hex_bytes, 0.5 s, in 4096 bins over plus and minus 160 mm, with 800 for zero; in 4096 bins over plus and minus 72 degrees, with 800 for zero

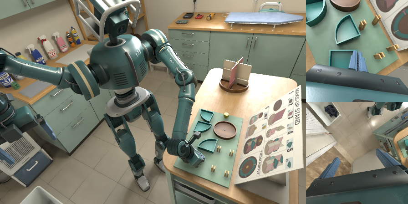R -420 394 308, 0 100 0, 79 0 61, 110. L 117 774 455, 54 81 23, 41 -1 -91, 3. Base. Camera 1667, -10 65 75, 99 14 0

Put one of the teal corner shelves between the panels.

800800800800800800000A7275F7248068057F4FFF800800800
